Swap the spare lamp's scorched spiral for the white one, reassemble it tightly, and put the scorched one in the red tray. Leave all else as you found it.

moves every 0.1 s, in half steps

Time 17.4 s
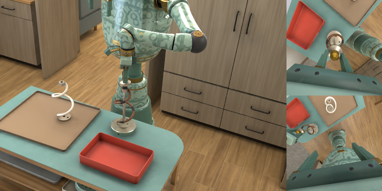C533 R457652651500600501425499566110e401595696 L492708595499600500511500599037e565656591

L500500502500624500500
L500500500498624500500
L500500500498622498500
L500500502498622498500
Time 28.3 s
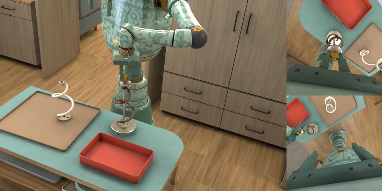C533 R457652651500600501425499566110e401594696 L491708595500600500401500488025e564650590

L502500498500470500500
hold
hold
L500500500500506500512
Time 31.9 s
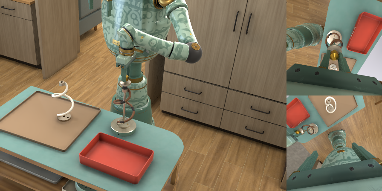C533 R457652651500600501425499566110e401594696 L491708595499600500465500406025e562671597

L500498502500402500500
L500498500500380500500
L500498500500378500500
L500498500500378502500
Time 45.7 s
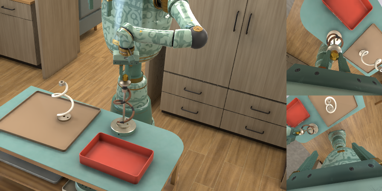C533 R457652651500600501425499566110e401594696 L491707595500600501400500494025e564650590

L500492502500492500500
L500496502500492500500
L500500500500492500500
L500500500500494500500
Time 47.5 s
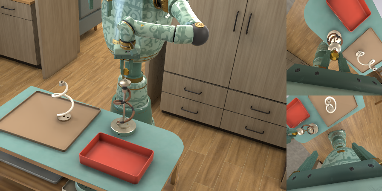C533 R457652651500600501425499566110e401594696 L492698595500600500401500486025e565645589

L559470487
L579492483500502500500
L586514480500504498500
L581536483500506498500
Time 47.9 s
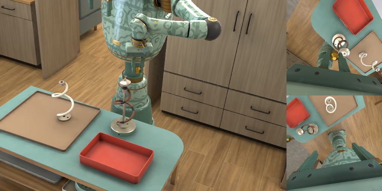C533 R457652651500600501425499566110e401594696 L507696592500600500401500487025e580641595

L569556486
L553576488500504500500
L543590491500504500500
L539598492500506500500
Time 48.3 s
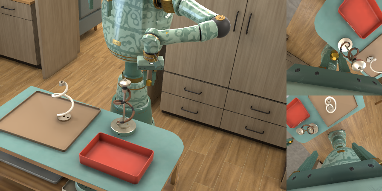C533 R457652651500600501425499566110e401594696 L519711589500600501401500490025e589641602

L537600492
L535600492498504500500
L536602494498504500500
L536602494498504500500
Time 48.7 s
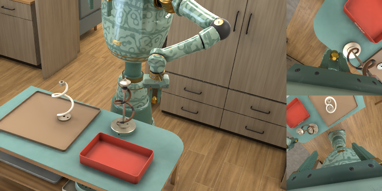C533 R457652651500600501425499566110e401594696 L526733587500600501400500493025e589645603

L535602492500504500500
L533600492500504500500
L534600494500504500500
L532596494498504500500
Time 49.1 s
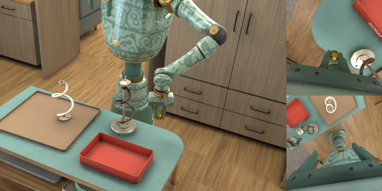C533 R457652651500600501425499566110e401594696 L533755585500600501400500496025e586653602

L530588495498504500500
L522576496
L514562498500502500500
L506548499
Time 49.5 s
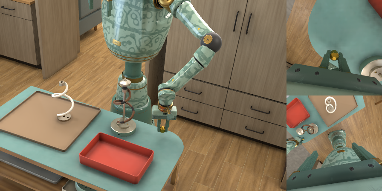C533 R457652651500600501425499566110e401594696 L538770584500600501400500498025e582661602

L502538500
L500526502
L500514502
L500504500
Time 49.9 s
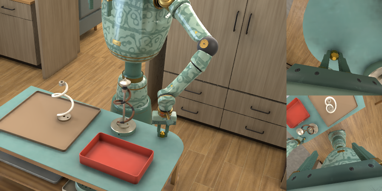C533 R457652651500600501425499566110e401594696 L538778584500600501400500498025e580665602

hold
hold
hold
L500500500500500500519
hold
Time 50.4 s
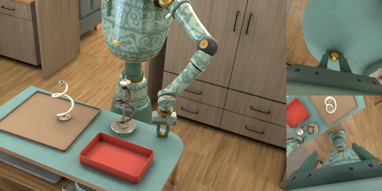C533 R457652651500600501425499566110e401594696 L538778584500600501400500498044e579666602

hold
hold
L500498502
L500490502
L500478500
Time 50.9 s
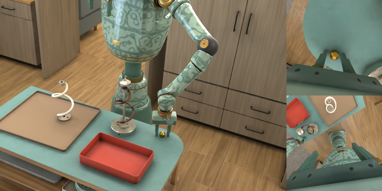C533 R457652651500600501425499566110e401594696 L538777584500600501400500498044e580665602

L500458500
L498442500
L496432500
L494426503500500500503
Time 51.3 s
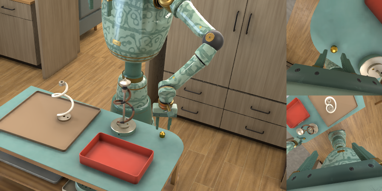C533 R457652651500600501425499566110e401594696 L538764584500600500400500498045e584658602

L486418504500502500500
L479412506500504500504
L469406508500506500500
L461402510502506500505
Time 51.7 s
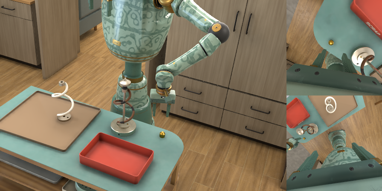C533 R457652651500600501425499566110e401594696 L533746585500600500400500502056e589649603

L457398509502506500500
L457398509500508500504
L457398511500508500500
L457398511502506500504
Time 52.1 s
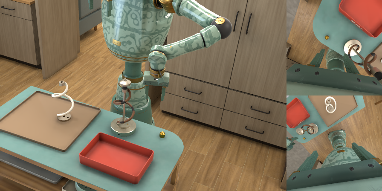C533 R457652651500600501425499566110e401594696 L525724588500600500400500507064e591644603

L457398511502506500500
L455400511502508500504
L449408512502508500500e473492477
L441420513500508500500
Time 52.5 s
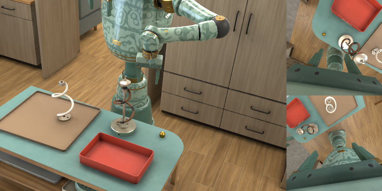C533 R457652651500600501425499566110e401594696 L515704590500600500401500512068e588642601

L427440516500506500500
L416460521502506500500
L406482523502506500500
L408498520500506500500
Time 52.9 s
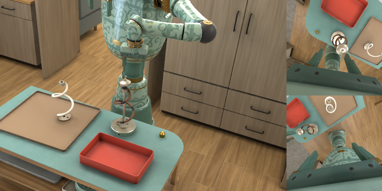C533 R457652651500600501425499566110e401594696 L497697594500600501401500517068e573644592

L437514515500506500500
L471522509
L494518503
hold
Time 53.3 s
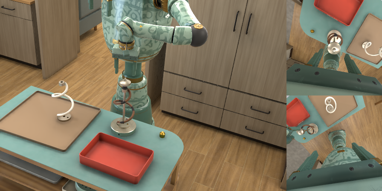C533 R457652651500600501425499566110e401594696 L491701595500600501402500519068e564647589

hold
hold
hold
hold
hold
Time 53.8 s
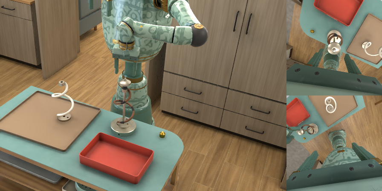C533 R457652651500600501425499566110e401594696 L491701595500600501402500519068e564647589

hold
L500510500
L500520500
L502532502
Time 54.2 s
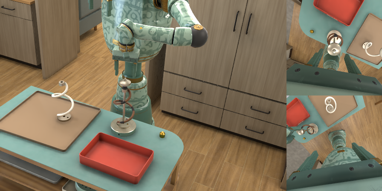C533 R457652651500600501425499566110e401594696 L491704595500600501402500519068e564648590

L502536500
L500536500498500500500
L500532500
L500522502
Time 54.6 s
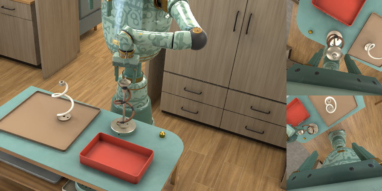C533 R457652651500600501425499566110e401594696 L492711595500600500402500518068e564652590

L500514502
hold
hold
hold
L500500500500500500471
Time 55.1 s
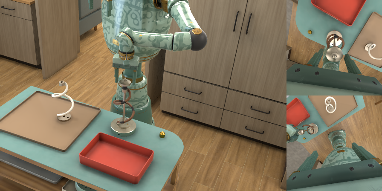C533 R457652651500600501425499566110e401594696 L492712595500600500402500519068e564653591

hold
hold
L500498502
hold
hold
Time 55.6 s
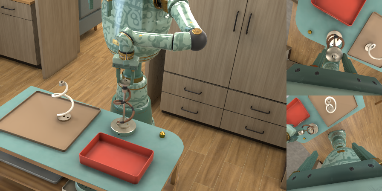C533 R457652651500600501425499566110e401594696 L492712595500600500402500519051e564653591

L500490500
L500478500
L500458500
L500440500
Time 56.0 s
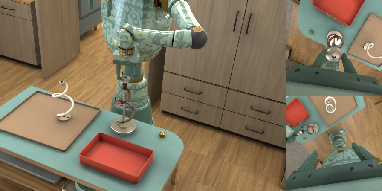C533 R457652651500600501425499566110e401594696 L491706595500600500402500519051e564651590

L506434497
L513438492
L534454476500502500500
L556474460500506500500
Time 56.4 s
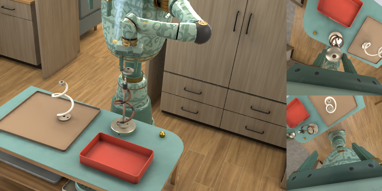C533 R457652651500600501425499566110e401594696 L496695592500600500402500520051e567644590

L571498448500508500500
L574518445500510500500
L569542450500510498500
L560560457500510498500
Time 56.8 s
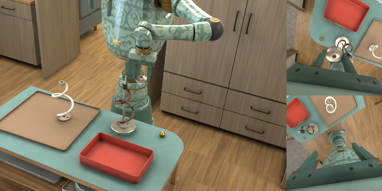C533 R457652651500600501425499566110e401594696 L511701581500600501404500527051e580643596

L550580464500510500500
L545592467498510500500
L543598469498510500500
L541598471498510500500
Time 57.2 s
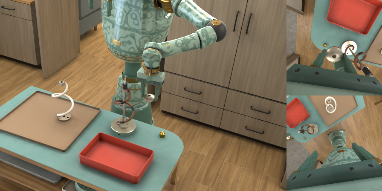C533 R457652651500600501425499566110e401594696 L520720574500600501406500533051e585645599

L539600472498510500500
L539600472498510500500
L539598472500510500500
L539598472500510500500
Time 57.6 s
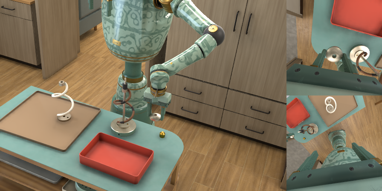C533 R457652651500600501425499566110e401594696 L528741567500600501408500540051e584651600

L539600472498510500500
L537600472498510500500
L535596474498510500500
L532588478498508500500
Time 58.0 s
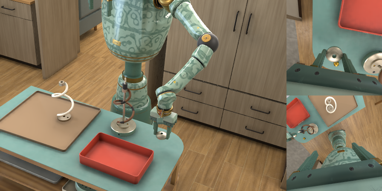C533 R457652651500600501425499566110e401594696 L536762561500600500411500547051e579660600

L524578483500506500500
L515566488
L506552495
L500540500498500500500
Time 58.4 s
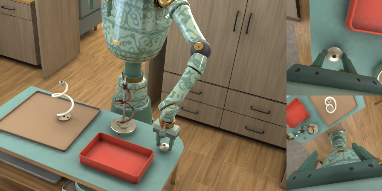C533 R457652651500600501425499566110e401594696 L539775559500600501412500548051e572669600

L498526500
L498514500
L498506500
hold
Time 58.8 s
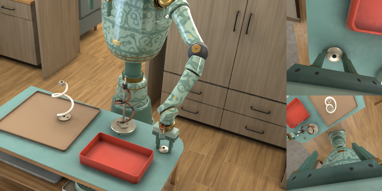C533 R457652651500600501425499566110e401594696 L539778559500600500412500548051e570672601

hold
L500500502500500500518
hold
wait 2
L498498500
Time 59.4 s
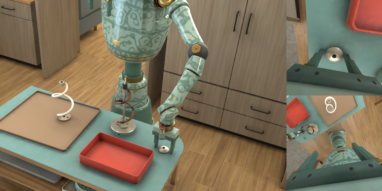C533 R457652651500600501425499566110e401594696 L539778559500600500412500548069e570672601

L500488500
L500476500
L500456500
L498440502
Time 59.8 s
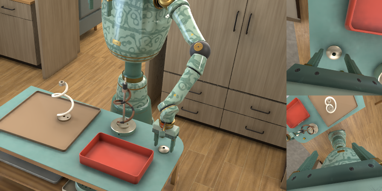C533 R457652651500600501425499566110e401594696 L539773559500600500413500548069e573669600

L496428504
L491422507500500500496
L481416514500502500500
L472412521502502500491
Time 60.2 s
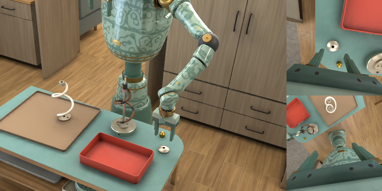C533 R457652651500600501425499566110e401594696 L537757560500600499413500549065e580659600

L463408528502504500500
L455404533502504500496
L452400538502504500500
L452400538502504500495
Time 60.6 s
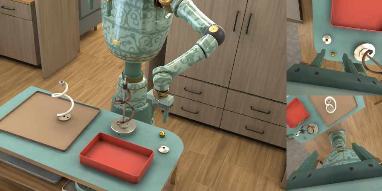C533 R457652651500600501425499566110e401594696 L529737567500600500414500551056e585650600

L452402536
L450402536502504502495
L450400536
L450402538502504500496e489478487
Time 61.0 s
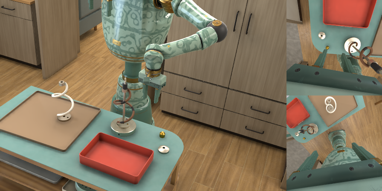C533 R457652651500600501425499566110e401594696 L519717574499600500416500554046e585646600

L446410540502504500500e478488482
L442420543500504500500e465494478
L433438550502504500500
L424456557502506500500
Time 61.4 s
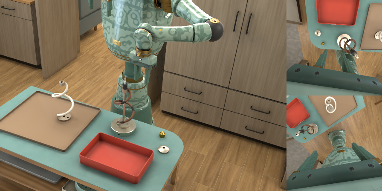C533 R457652651500600501425499566110e401594696 L507700583500600500417500556042e579644596

L418478561
L420496559500504500500
L444514542
L474522521
